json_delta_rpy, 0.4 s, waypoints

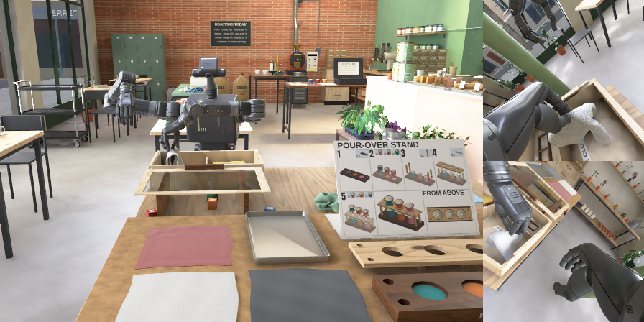R 490 -313 1054, 0 0 -100, 97 25 0, 36, tips 15 21 124, 21 72 125, 4 72 125, -13 73 121, -28 75 109. L 530 -118 945, 1 -9 -100, -17 98 -9, 2, tips 14 -35 125, 22 -50 126, 5 -53 127, -12 -48 122, -28 -49 109. Base. Camera 2380 423 1391, -96 -11 -26, -11 99 0

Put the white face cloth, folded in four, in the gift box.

{"right": {"position": {"x": 0.0, "y": -0.3, "z": -0.3}, "grip": 0.38, "thumb": {"thumb_x": 0.1, "thumb_y": -0.2, "thumb_z": 0.0}, "index": {"index_x": 0.0, "index_y": 0.1, "index_z": 0.0}, "middle": {"middle_x": 0.0, "middle_y": 0.3, "middle_z": 0.0}, "ring": {"ring_x": 0.0, "ring_y": 0.1, "ring_z": 0.0}, "little": {"little_x": 0.1, "little_y": 0.2, "little_z": 0.0}}, "left": {"position": {"x": -14.1, "y": 77.2, "z": -58.8}, "rotation": {"roll": -7.2, "pitch": -1.4, "yaw": 0.0}, "grip": 0.00, "thumb": {"thumb_x": 7.8, "thumb_y": -43.4, "thumb_z": -24.0}, "index": {"index_x": -3.6, "index_y": 25.2, "index_z": -13.3}, "middle": {"middle_x": 0.2, "middle_y": 15.5, "middle_z": -8.7}, "ring": {"ring_x": 0.1, "ring_y": -0.2, "ring_z": -0.2}, "little": {"little_x": 0.6, "little_y": -0.5, "little_z": 0.0}}, "base": {"forward": -0.1, "left": 0.0, "turn_left": 0.0}}
